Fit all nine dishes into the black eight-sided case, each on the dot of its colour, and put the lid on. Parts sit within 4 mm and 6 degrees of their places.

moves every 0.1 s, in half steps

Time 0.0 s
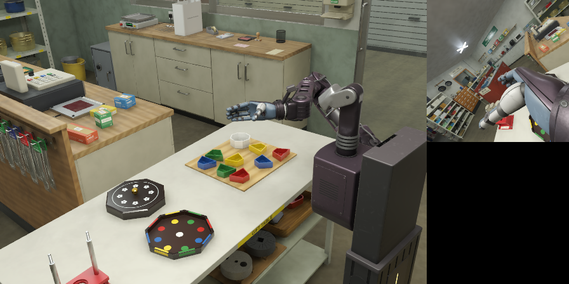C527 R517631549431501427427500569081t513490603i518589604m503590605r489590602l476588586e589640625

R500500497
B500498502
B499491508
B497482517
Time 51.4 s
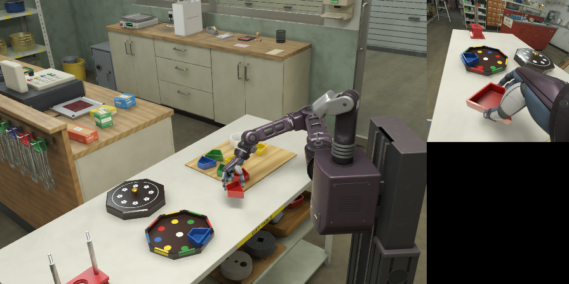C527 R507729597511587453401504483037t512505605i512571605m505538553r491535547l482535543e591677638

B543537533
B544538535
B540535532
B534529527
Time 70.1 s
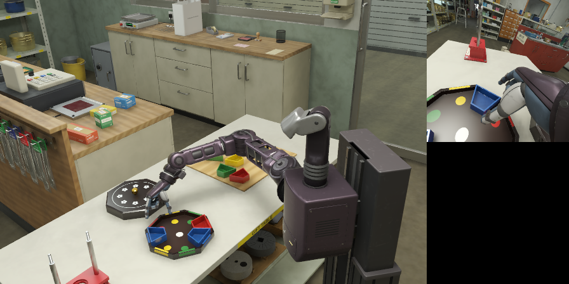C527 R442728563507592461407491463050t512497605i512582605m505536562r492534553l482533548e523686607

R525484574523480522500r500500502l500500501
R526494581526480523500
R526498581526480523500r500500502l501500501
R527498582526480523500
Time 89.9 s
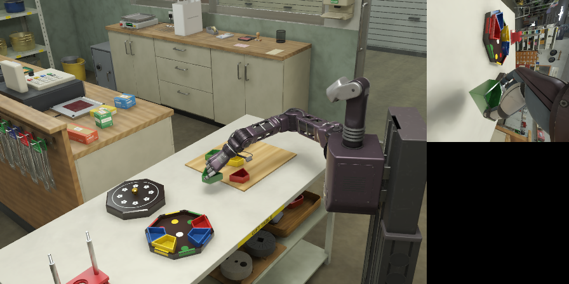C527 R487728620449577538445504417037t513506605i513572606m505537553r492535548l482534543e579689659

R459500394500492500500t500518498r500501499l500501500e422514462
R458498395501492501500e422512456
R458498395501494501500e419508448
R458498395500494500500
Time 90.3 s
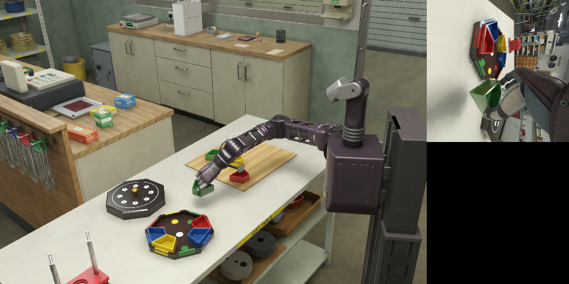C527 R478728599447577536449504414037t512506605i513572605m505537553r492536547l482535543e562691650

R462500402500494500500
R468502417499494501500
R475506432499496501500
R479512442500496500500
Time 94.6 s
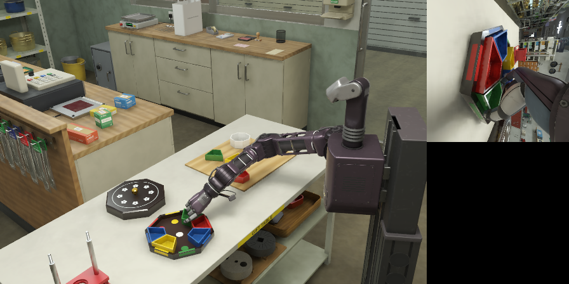C527 R469743576444576533453504412040t512504605i512575605m505537553r492536547l482535543e547703632

R501478499t500492500i500508500m500499504r500500503l500498502
R504460499i500506500m500499506r500499503l500499502
R506444503497502500500m500499506r500500504l500498504
R510440510494508497500m500500505r500500503
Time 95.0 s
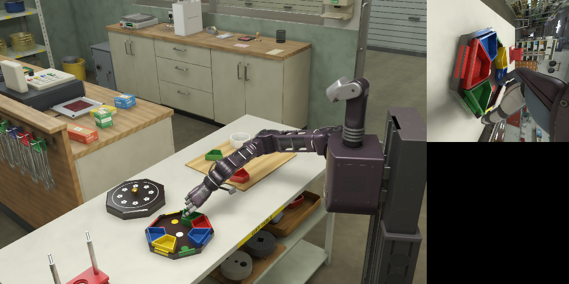C527 R469735577445577533452503412050t512496605i512582605m505536559r492535551l482533546e547699633

R516448518490514496500m500500504r500500503e507470521
R524468527486520494500t500501500l501500501
R528486537483526494500l501500501
R532496544480530494500r499500502l500500501
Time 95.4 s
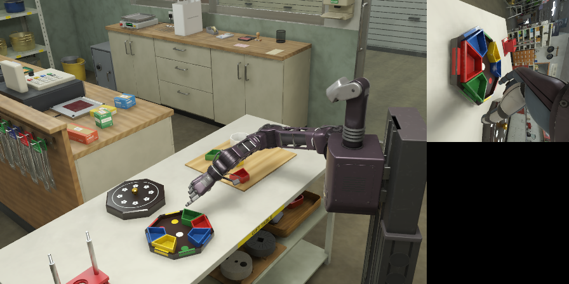C527 R474729583453582532439496421049t512497605i512582605m505536562r492535553l482533548e550696638

R534498545479532493500l500500501
R535498547476532493500l500500501
R535498547476532493500r500499501l500500501
R535498547477532494500l500500501
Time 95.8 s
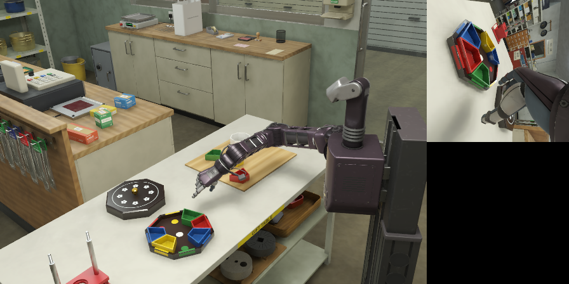C527 R482729593464589527422487439049t512497605i512582605m505536562r491534555l482533549e558698645

R537498548477532494500
R537500548477532494500
R537498548477532494500
R535498547477532497500
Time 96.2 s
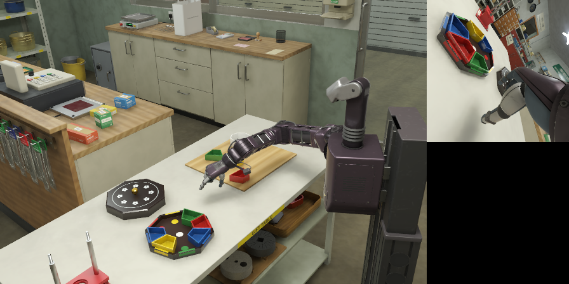C527 R489729603473594519410482461049t512497605i512582605m505536562r491534555l482533550e568699652

R537498548477532497500
R537500548476532496500
R537498548476532496500
R537498548476532499500
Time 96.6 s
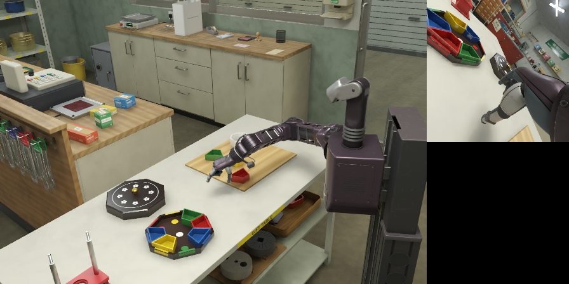C527 R497729613478597508403479486049t512497605i512582605m505536562r491534555l482533550e578699657

R537500548476532499500
R537500548476532499500
R537498548477532500500
R537498548477532500500
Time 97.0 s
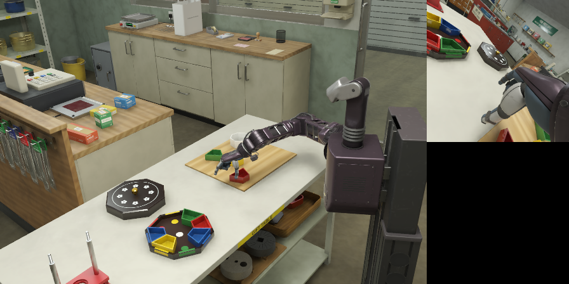C527 R504729622479598497403479509049t512497605i512582605m505536562r491534555l482533550e590696662

R537500548477532500500
R538500550477532500500
R538500550476532501500
R537500548476532501500
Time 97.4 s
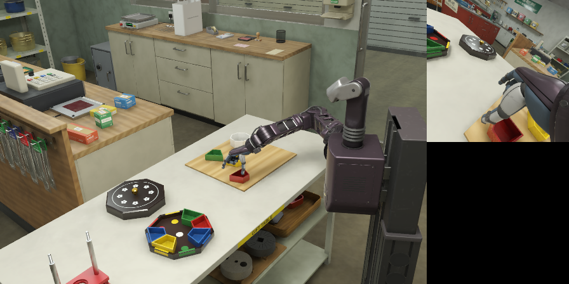C527 R512729634476596484409483537049t512497605i512582605m505536562r491534555l482533550e603690664

R537500548476534501500
R537500548476532501500
R537500548476532504500
R534502542480528503500
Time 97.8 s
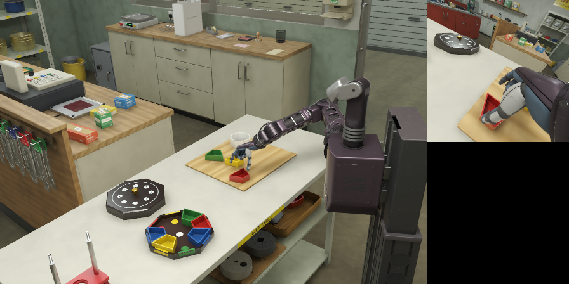C527 R519729642470592475419489557049t512497605i512582605m505536562r491534555l482533550e613681665

R528504534483524503500
R523508528486520503500
R518512524489516503500
R516516518493512501500
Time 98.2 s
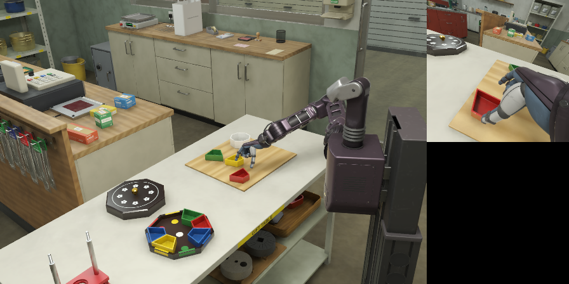C527 R524731649464588470428494570049t512497605i512582605m505536562r491534555l482533550e619675664

R511514511494510500500
R506508506
hold
R500500497500500500500
R500500497
hold
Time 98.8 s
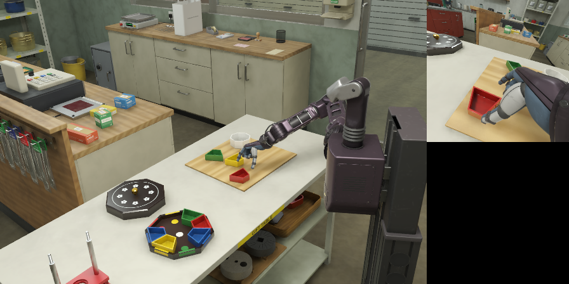C527 R525733651462587469432496573049t512497605i512582605m505536562r491534555l482533550e620674664

R494510494
R487528484
R482540479
R482540479
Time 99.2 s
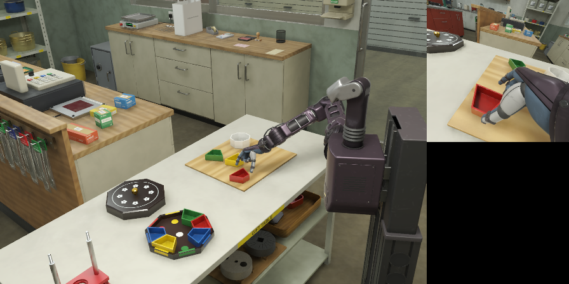C527 R523737648462587469432496573049t512497605i512582605m505536562r491534555l482533550e617678664

R484532484
R489524489
R494516492
hold
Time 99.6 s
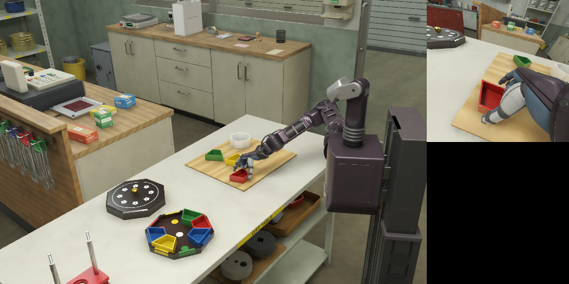C527 R521743646462587469432496573049t512497605i512582605m505536562r491534555l482533550e613683665

hold
R499500499
hold
Rt500506500i500494500
Rt500512500i500488500
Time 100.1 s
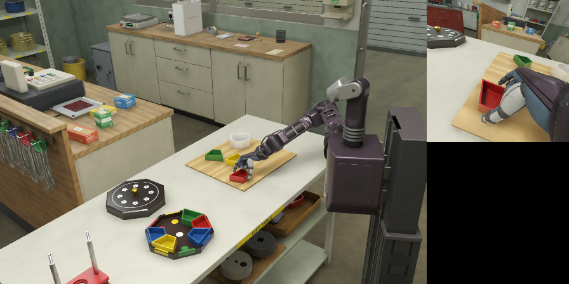C527 R521743646462588469432496573044t512500605i512578605m505536562r491534555l482533550e613684665

Ri500489500
Rt500502500i500498500
Rt501506500i501494500m500500499r500500499l501500499
Rt501513500i501487500m500500497r500500497l501500498
R500496497t501517499i501483499
R500484497m500500497l501500498
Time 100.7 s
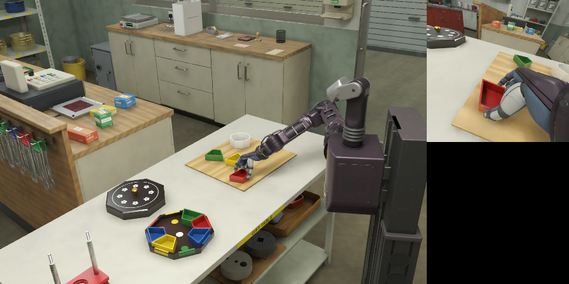C527 R521743646463588469432496573036t512506605i512572605m505536559r491534553l482533548e613684665

R500470497t501519498i501482498m500500497r500500498l501500498
R497450497t501519498r500500498
R494436494i502481498m500500497r500500498l500500498
R483438483500498500500
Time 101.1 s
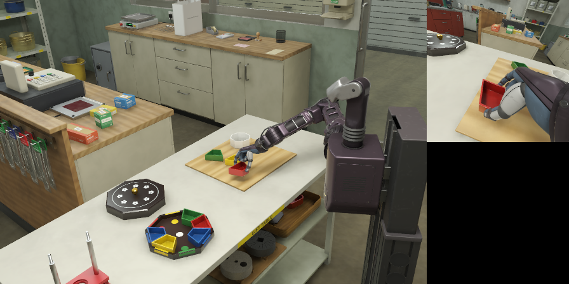C527 R520733646462588470432496573036t512506605i512572605m505536556r492534551l482533545e615680665

R470450467499496501500m500500498r500500498l500500498
R452470452499494501500
R438486441500492500500m500501498r500501498l500501499e426550497
R425496428500492500500e410558491
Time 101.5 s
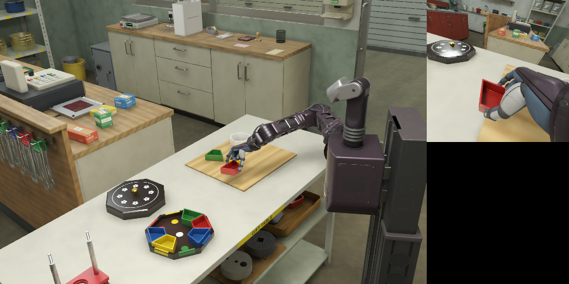C527 R510727636464587467428496570036t512506605i513572605m505537554r492534549l482534544e605687665

R417498419501490501500e397558481
R417500416500490500500
R415500415500490500500r500501499l500501499
R417498416501490501500
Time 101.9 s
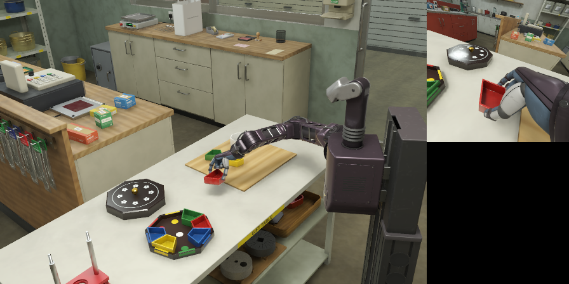C527 R492727619466587465423496564036t512506605i513572605m505537553r492535548l482534543e583699659

R417498416501490501500
R417496416500490500500
R417498416500490500500e411512439
R418498418500490503500e415504435
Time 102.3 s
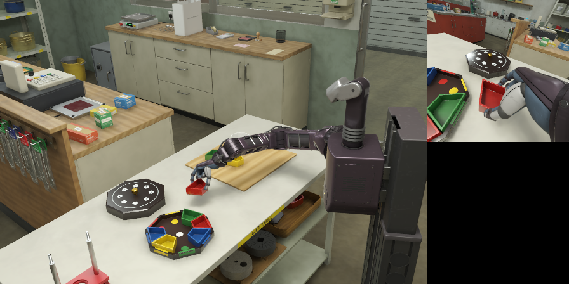C527 R475727602469588463419497558036t512506605i513572605m505537553r492535548l482535543e563704647

R418498418500492503500e421500429
R418498418499490501500e424496424
R415498418500490500500
R415500418501490501500
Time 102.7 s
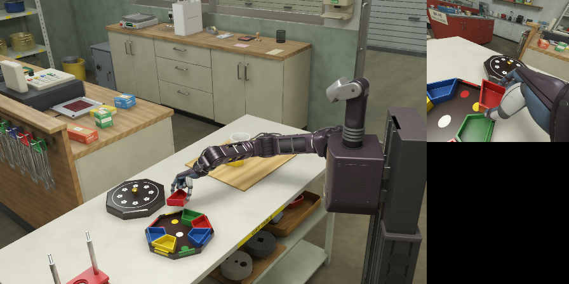C527 R457727585472588460415497552036t512506605i513572605m505537553r492535548l482535543e546703631

R420502419500492503500
R429510429500492503500
R444516443500494503500
R460520460499496501500
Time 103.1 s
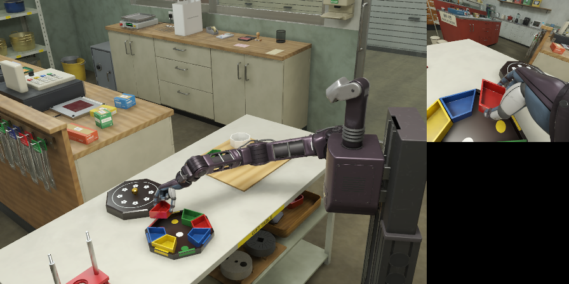C527 R443730571474587459412496547036t512506605i513572605m505537553r492535548l482535543e536701612

R475518475499498501500
R486512489
R496504496501500501500
hold
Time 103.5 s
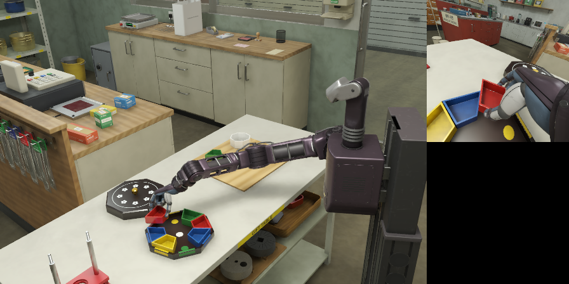C527 R441732569474587459412496547036t512506605i513572605m505537553r492535548l482535543e534700606

hold
hold
R507510501499500499500
R514520503
R513524501
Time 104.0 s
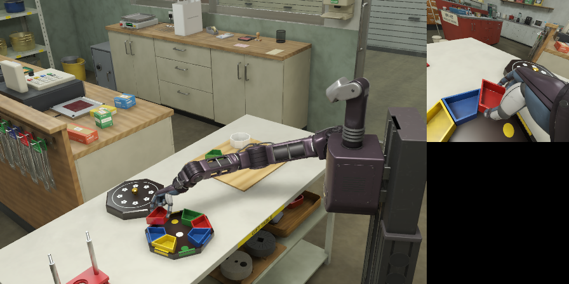C527 R442734569475587458412497547036t512506605i513572605m505537553r492535548l482535543e535702607

R507522499
R503522494
R503522494
R499524496
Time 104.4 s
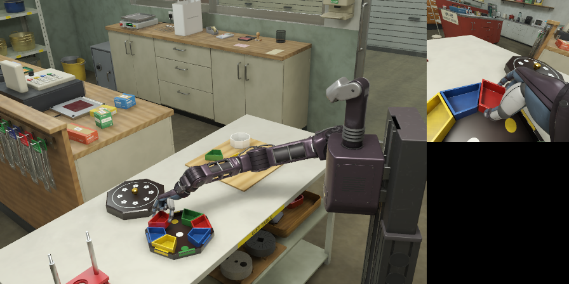C527 R443739569475587458412497547036t512506605i513572605m505537553r492535548l482535543e536705607

R496522499
R496518499
R497512500
R499504499
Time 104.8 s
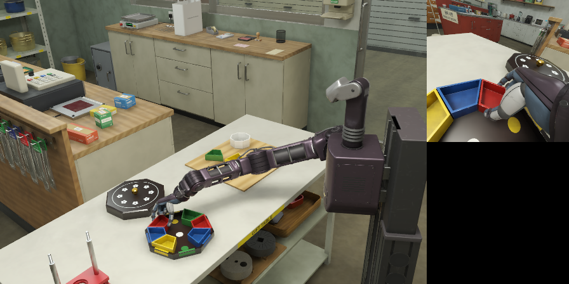C527 R442743569475587458412497547036t512506605i513572605m505537553r492535548l482535543e536706605

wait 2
Rt501510500i500491500
R501498499t500501500i500500501
R501496499t500498500i500502500
R501494499t500496500i500504500
R501490499t500492500i500508499m500500502r500500501l500500501e497490506
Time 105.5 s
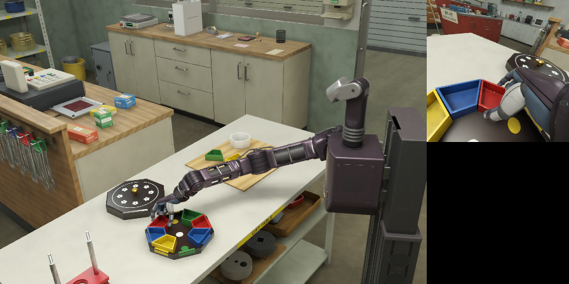C527 R441743569475587458412497547040t512503605i512575606m505537553r492535548l482535543e535706605

R501480499t500492500i500508500m500500505r500500503l501498502
R504460501t500496500i500505500r500499503l500498504
R508444508500502500500i500501500m500500505r500499505l500499503
R518440524m500500504r500499504l500500502
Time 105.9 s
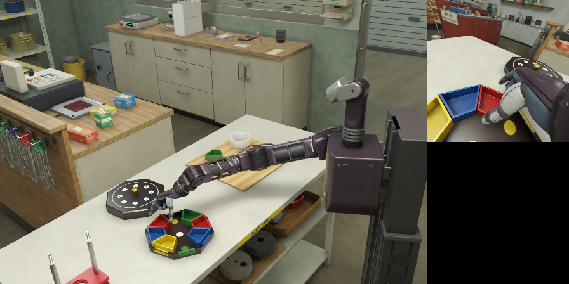C527 R442736570474587458412497547051t512496605i512582605m505537558r492534551l482533546e535702608

R530448538500504500500m500499504r500499504l500501503
R544470558500506500500r500500502
R554488574500506500500r500500502l500500501
R562498585499508499500l501499502e554510591
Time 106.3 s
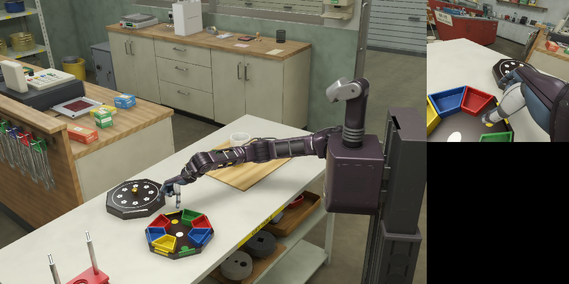C527 R450729581473587459414496551050t512497605i512582605m505536562r492534555l482534549e541703622

R563500589499508499500e558502589
R566500592500508500500l500500501
R568500593500508500500
R568500591501508499500
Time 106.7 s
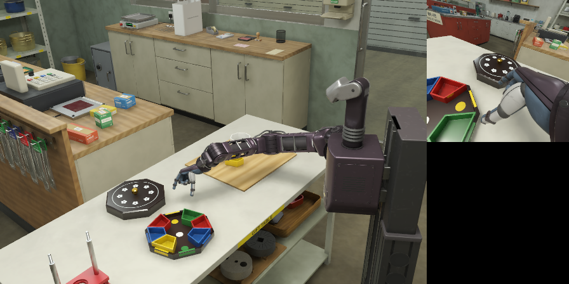C527 R461729598470587460417497555050t512497605i512582605m505536562r492534556l482533550e554704639

R568500593501508499500
R568500593500508500500
R566500592500508500500e581482558
R566500592500508500500e585474554
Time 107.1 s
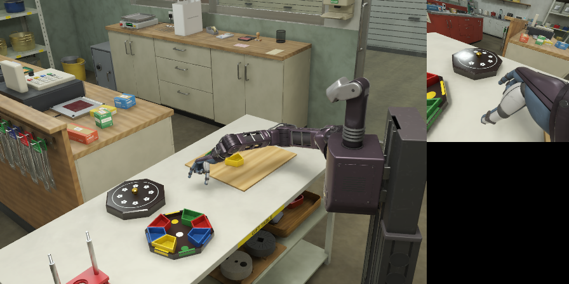C527 R477729620468587463421497561050t512497605i512582605m505536562r492534556l482533550e570702652

R566498592501508499500
R568500591501508499500
R566500592500508500500
R566498592500508500500
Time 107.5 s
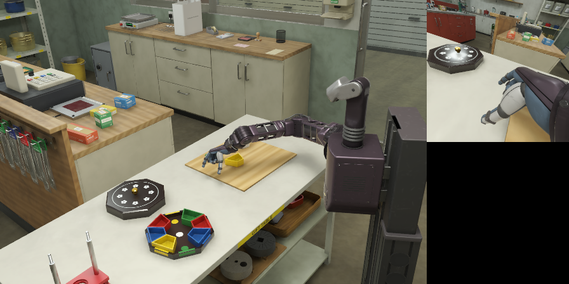C527 R490730640466587465424496565050t512497605i512582605m505536562r492534556l482533550e588696661

R565498593500510500500
R566498592500510500500
R566500592501508499500
R566500592501508499500
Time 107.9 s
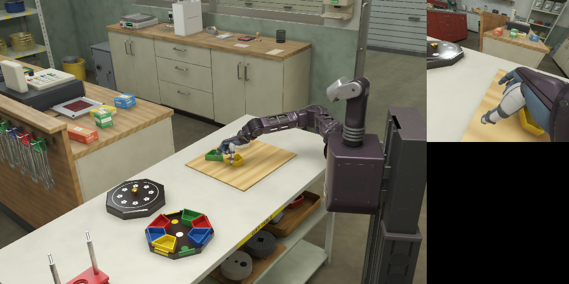C527 R504729659464587467429496570050t512497605i512582605m505536562r492534556l482533550e604688665

R565500591500508500500
R556500579500508500500
R547502567500506500500
R538508555501506499500
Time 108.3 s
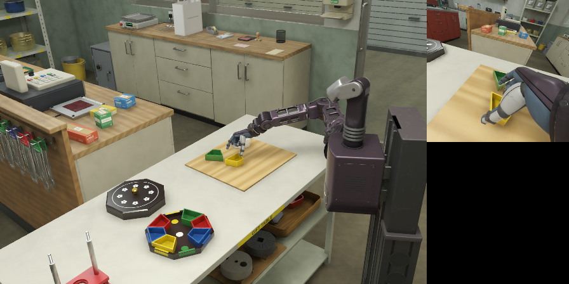C527 R516730676462587469432497574050t512497605i512582605m505536562r492534556l482533550e614680665

R534512548501506499500
R527514535
R518514524500502500500
R510508513
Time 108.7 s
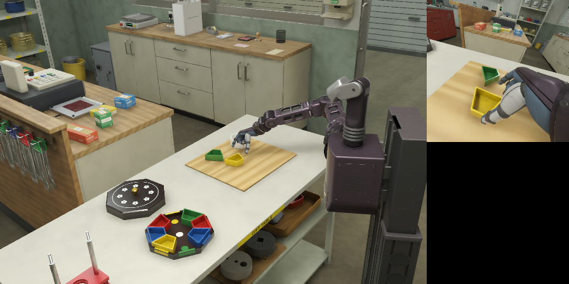C527 R521733684461587470434497575050t512497605i512582605m505536562r492534556l482533550e617677664

hold
hold
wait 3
R499500496
hold
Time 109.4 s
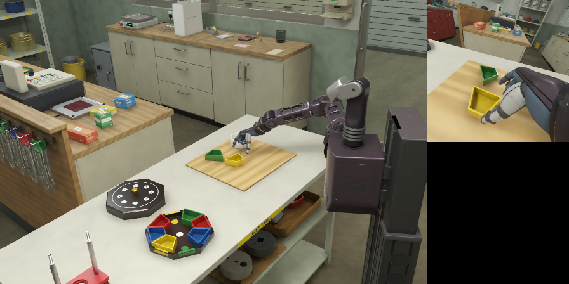C527 R522733685461587470435496576050t512497605i512582605m505536562r492534556l482533550e617677664

hold
hold
R490516490
R482532482
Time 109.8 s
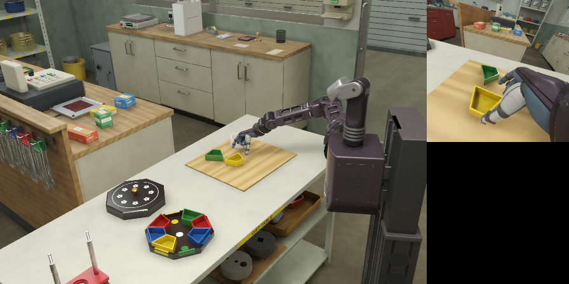C527 R521734685461587470434496575050t512497605i512582605m505536562r492534556l482533550e616678665

R480540480
R483536483
R487528487
R490520490
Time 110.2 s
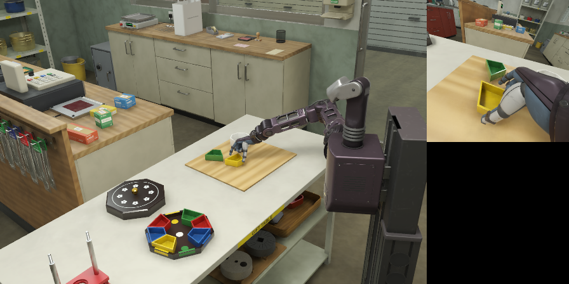C527 R518742681461587470435497576050t512497605i512582605m505536562r492534556l482533550e613683665

R496510493
R499504496
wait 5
R501498499
hold
hold
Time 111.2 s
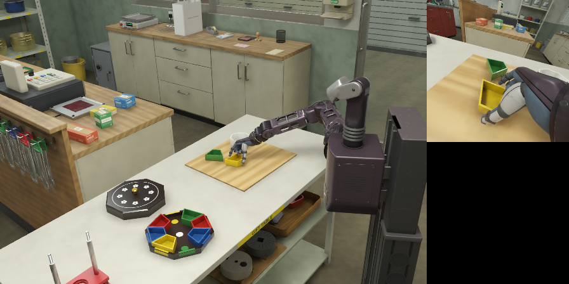C527 R517743681461587470435497576050t512497605i512582605m505536562r492534556l482533550e612684665

hold
Rt500511500i500488500
hold
Rt500510500i500489500
Rt500498500i500501500
Rt501505500i501494500m500500499r500500499l501500499
Rt501513500i501487500m500500497r500500497l501500498
Rt501518499i501483499
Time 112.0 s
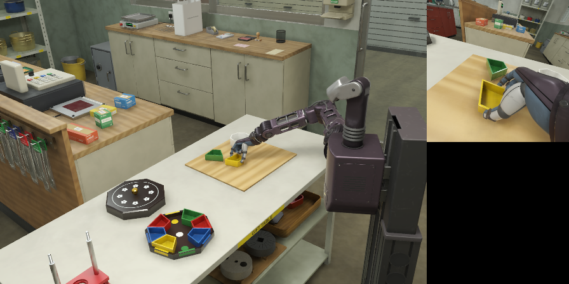C527 R517743681461587470435497576037t513504605i513572605m505536561r492534555l482533549e612684665

Ri501484499m500500497l500500498
R501492499t501519498i502482498m500500497r500500498l500500498
R501478499r500500498
R499458496m500500497r500500498l500500498
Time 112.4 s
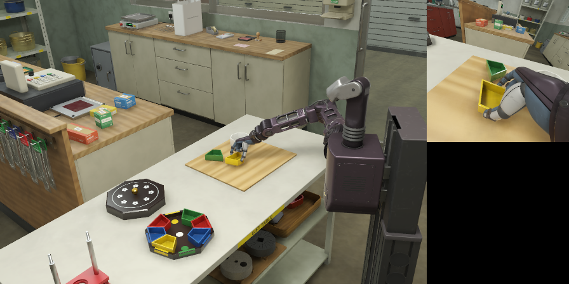C527 R517740681461587470435497576036t512505605i513572606m505536557r492534552l482533546e613683665

R496440493500502500500
R492436486m500500497r500500498l500501498
R484444470500504500500
R472460452500504500500
